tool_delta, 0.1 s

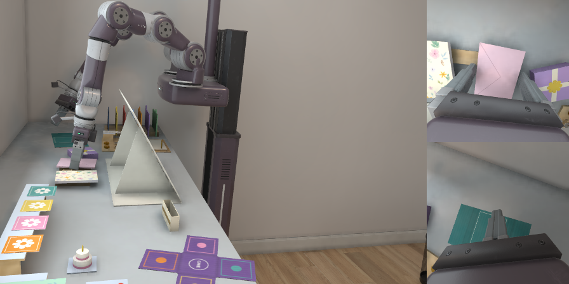R -631 387 1594, -37 81 -45, -77 0 63, 0. L -424 429 1246, -17 98 -4, -20 0 98, 94. Base. Camera 1278, 2 25 97, 100 -9 0

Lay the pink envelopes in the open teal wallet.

R500500500 L500500499499501500496 B500500500
